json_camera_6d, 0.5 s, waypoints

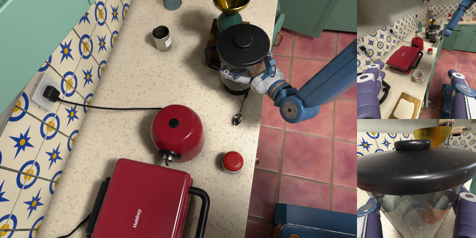R 200 -180 786, -45 -65 61, 86 -50 10, 126, tips 0 -73 146, 12 71 147, -12 68 147. L 69 488 261, -12 -61 78, 99 -10 7, 126, tips 0 75 145, 12 -74 147, -12 -74 147. Camera 821, -12 -38 -92
{"right": {"position": [0.200, -0.180, 0.786], "rotation": [-0.245, -0.570, -0.785, 0.859, -0.503, 0.097], "gripper": 0.126, "thumb": [0.000, -0.073, 0.146], "index": [0.012, 0.071, 0.147], "middle": [-0.012, 0.068, 0.147]}, "left": {"position": [0.069, 0.488, 0.261], "rotation": [-0.039, -0.782, -0.622, 0.992, -0.103, 0.067], "gripper": 0.126, "thumb": [0.000, 0.075, 0.145], "index": [0.012, -0.074, 0.147], "middle": [-0.012, -0.074, 0.147]}}

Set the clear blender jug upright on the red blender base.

{"right": {"position": [0.193, -0.198, 0.740], "rotation": [-0.228, -0.543, -0.808, 0.861, -0.500, 0.093], "gripper": 0.111, "thumb": [0.000, -0.036, 0.152], "index": [0.012, 0.043, 0.153], "middle": [-0.012, 0.035, 0.150]}, "left": {"position": [0.070, 0.488, 0.260], "rotation": [-0.039, -0.782, -0.622, 0.992, -0.103, 0.068], "gripper": 0.126, "thumb": [0.000, 0.075, 0.145], "index": [0.012, -0.074, 0.147], "middle": [-0.012, -0.074, 0.147]}}
